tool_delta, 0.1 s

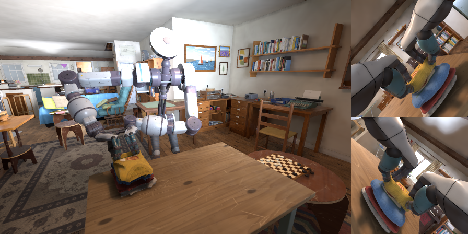R -327 430 755, 35 77 -54, 72 -59 -38, 2, tips 22 51 151, 25 74 155, 6 71 155. L -239 429 815, 39 76 -51, -10 59 80, 2, tips 21 -47 153, 29 -69 155, 5 -68 155. Base. Camera 1308, 0 27 96, 100 2 0

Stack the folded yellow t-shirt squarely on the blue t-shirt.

R499500500500500500498t504527488i504475490m500489494 L500500500500500500498t505467485i500523490m501513493 B500500500
